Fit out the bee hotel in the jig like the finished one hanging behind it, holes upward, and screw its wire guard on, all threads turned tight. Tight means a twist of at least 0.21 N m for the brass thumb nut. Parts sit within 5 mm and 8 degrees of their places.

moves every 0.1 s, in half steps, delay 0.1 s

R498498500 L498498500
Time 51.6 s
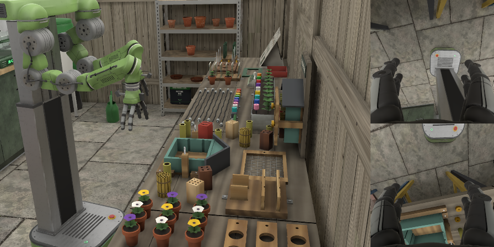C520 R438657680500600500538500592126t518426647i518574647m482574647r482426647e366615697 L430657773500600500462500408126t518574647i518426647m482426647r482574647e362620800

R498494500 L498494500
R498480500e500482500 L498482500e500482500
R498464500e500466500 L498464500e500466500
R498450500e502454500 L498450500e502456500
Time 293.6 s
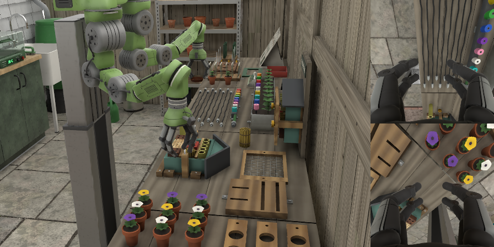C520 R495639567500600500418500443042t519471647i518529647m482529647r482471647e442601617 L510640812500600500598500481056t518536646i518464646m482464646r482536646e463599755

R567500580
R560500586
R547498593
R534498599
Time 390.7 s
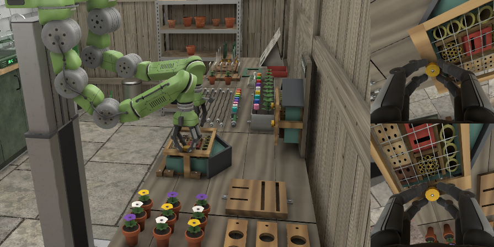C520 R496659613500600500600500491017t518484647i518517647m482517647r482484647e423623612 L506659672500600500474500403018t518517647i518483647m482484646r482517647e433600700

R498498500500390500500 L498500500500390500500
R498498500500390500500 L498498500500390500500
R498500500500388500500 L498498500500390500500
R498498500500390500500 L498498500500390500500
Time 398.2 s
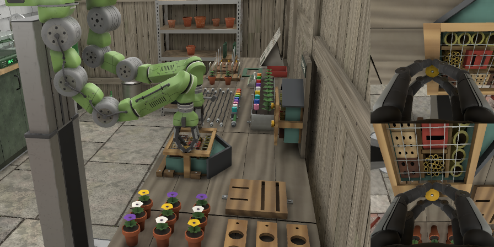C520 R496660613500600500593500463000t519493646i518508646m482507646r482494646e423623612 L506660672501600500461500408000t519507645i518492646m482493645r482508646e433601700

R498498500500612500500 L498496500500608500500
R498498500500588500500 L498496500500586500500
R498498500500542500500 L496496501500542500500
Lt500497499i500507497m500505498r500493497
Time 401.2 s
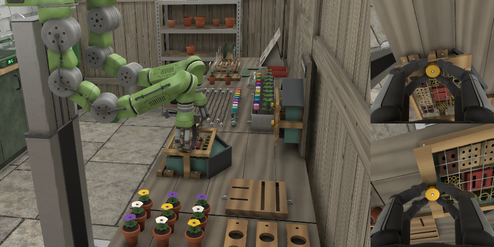C520 R496660613500600500504500600017t519483646i518516647m482517647r482483646e422618612 L505659672500600500600500494017t518516647i518483646m482484646r482517646e434610699

R498498500500390500500 L498500500500390500500
R496498501500388500500 L498498500500388500500
R498498500500388498500 L498498500500388500500
R498500500500390500500 L498498500500388500500
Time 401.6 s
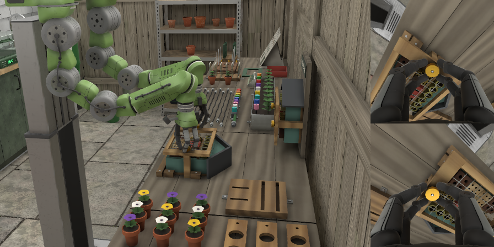C520 R496660613500600500437500577017t519483646i518516647m482517647r482483646e421615612 L505659672500600500578500562017t518516647i518483646m482484646r482517646e435613699

R498500500500390500500 L498498498500390500500
R498498500500388500500 L498500500500390500500
R498498500500388500500 L498500500500388500500
R496500501500390500500 L498498500498388500500
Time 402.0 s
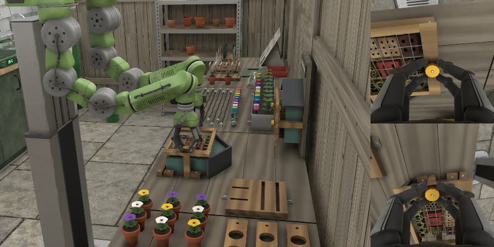C520 R496660613500600500400500495017t519483646i518516647m482517647r482483646e420612612 L505659672500600500497500600017t518516647i518483646m482484646r482517646e436617699

R498498500500390500500 L498498500498390500500
R498498500500390500500 L498498500500390500500
R498498500502388500500 L498500500500388500500
R498498498502388500500 L498498500500388500500
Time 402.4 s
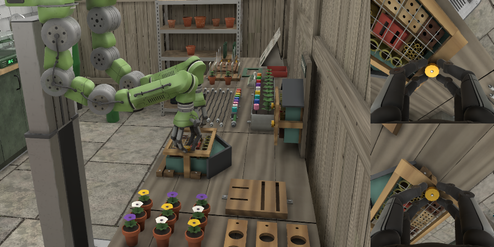C520 R496660613500600500428499431017t519483646i518516647m482517647r482483646e420609612 L505659672500600500432500573017t518516647i518483646m482484646r482517646e436620698

R498500498500388500500 L498498500500388500500
R498498500500388498500 L498498500500388500500
R496498503500390498500 L498498500500390500500
R496498501500390500500 L498500502500390500500
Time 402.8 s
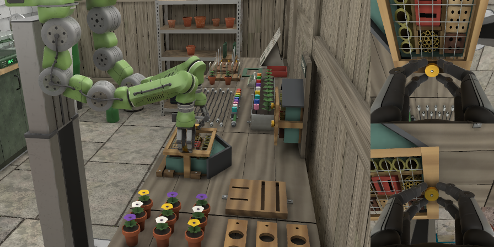C520 R496660613500600500503500400017t519483646i518516647m482517647r482483646e419606612 L506659672500600500400500498017t518516647i518483646m482484646r482517646e438622698

R498500500500412500500 L498500500500414500500
R498500500500456500500 L498498500500456500500
hold
R498498500
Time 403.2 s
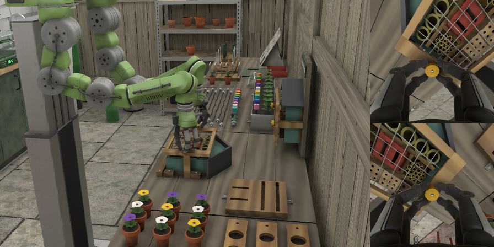C520 R496660613500600500551500414017t519483646i518516647m482517647r482483646e419604612 L506659672500600500413500450017t518516647i518483646m482484646r482517646e438623698

hold
Rt500505500i500495500m500494500r500505500 Lt500495500i500505500m500504500r500496500
hold
Rt500505500i500495500m500494499r500505500 Lt500495500i500505500m500504500r500496500
Rt500505500i500495500m500494499r500505500 Lt500499500i500505500m500504500r500496500
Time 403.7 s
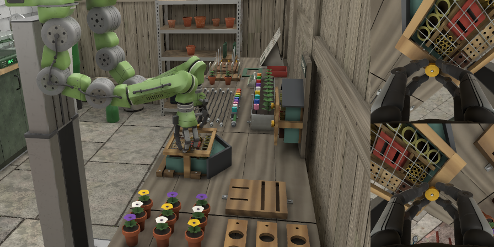C520 R496660613500600500550500413008t519488646i518512647m482512647r482488647e419604612 L505659672500600500413500451009t518512647i518487647m482487646r482513646e438623698

Rt500505500i500500499m500494500r500505500 Li500505500m500504500r500496500
Rt500499500i500501500r500506500 Lt500501500i500505500m500499500r500496500
Rt500499500m500501500r500506500 Li500500499r500495500
Rt500504499i500495499m500496498r500504498 Lt500497499i500503498m500503499r500499499
